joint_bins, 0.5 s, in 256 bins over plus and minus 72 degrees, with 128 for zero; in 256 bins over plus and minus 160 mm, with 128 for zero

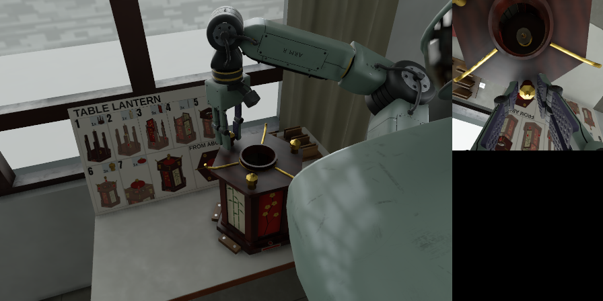R joints 43 110 -64 106 -63 107 -132, 628 108 236, 0 0 -100, -41 91 0, 30. Torso joints 604. Base. Camera 62 263 653, 76 -19 -62, -28 -96 -4

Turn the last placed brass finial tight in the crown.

133 139 121 128 136 117 219 0 128 128 128 128
